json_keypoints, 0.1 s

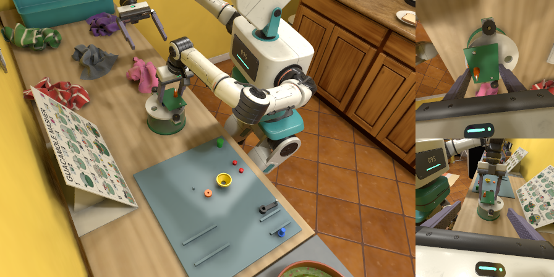R 464 -215 242, -16 89 -43, 98 17 0, 128. L 448 -6 124, 9 -28 -96, 99 15 4, 75. Base. Camera 696 851 893, -29 -59 -75, -92 39 6
{"right": {"points": [483.2, -322.2, 292.6, 391.5, -228.2, 241.5, 537.2, -202.4, 241.5]}, "left": {"points": [438.0, 27.9, 238.4, 495.3, 1.7, 125.7, 401.4, -12.9, 121.5]}, "base": [0.0, 0.0, 0.000]}

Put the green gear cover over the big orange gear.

{"right": {"points": [483.1, -322.2, 292.7, 391.4, -228.2, 241.6, 537.1, -202.4, 241.6]}, "left": {"points": [437.9, 27.9, 237.0, 490.4, 0.9, 124.2, 406.3, -12.1, 120.4]}, "base": [-0.1, 0.0, 0.000]}
